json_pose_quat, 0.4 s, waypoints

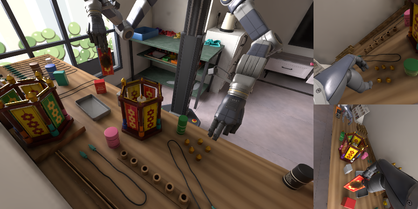R 529 -244 1053, 0 0 -100, 70 71 0, 0, tips 15 39 123, 23 50 125, 6 51 125, -10 43 56, -22 42 51. L 625 333 909, 0 -1 -100, -100 9 0, 38, tips 15 -20 124, 24 -73 125, 6 -74 125, -10 -40 66, -21 -39 60. Base. Camera 1035 294 1307, -69 -34 -64, -47 88 4
{"right": {"position": [0.529, -0.244, 1.053], "rotation": [0.002, 0.380, 0.925, 0.000], "gripper": 0.000, "thumb": [0.015, 0.039, 0.123], "index": [0.023, 0.050, 0.125], "middle": [0.006, 0.051, 0.125], "ring": [-0.010, 0.043, 0.056], "little": [-0.022, 0.042, 0.051]}, "left": {"position": [0.625, 0.333, 0.909], "rotation": [0.003, 0.675, -0.738, 0.001], "gripper": 0.038, "thumb": [0.015, -0.020, 0.124], "index": [0.024, -0.073, 0.125], "middle": [0.006, -0.074, 0.125], "ring": [-0.010, -0.040, 0.066], "little": [-0.021, -0.039, 0.060]}, "base": [0.000, 0.000, 0.000]}

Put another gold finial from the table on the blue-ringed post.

{"right": {"position": [0.528, -0.245, 1.053], "thumb": [0.023, 0.088, 0.087], "index": [0.014, 0.017, 0.102], "middle": [0.003, 0.023, 0.103], "ring": [-0.010, 0.043, 0.055], "little": [-0.021, 0.041, 0.052]}, "left": {"position": [0.625, 0.334, 0.831], "rotation": [0.000, 0.678, -0.735, 0.002], "middle": [0.006, -0.073, 0.126], "little": [-0.021, -0.039, 0.059]}}
